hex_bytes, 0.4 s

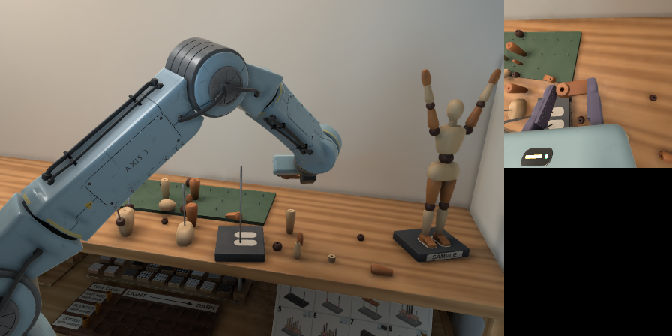R 130 362 971, -5 57 82, 100 -1 7, 47. Camera 541, 1 34 94, 100 -2 0

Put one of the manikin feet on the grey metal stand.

9714604E87868008716A6
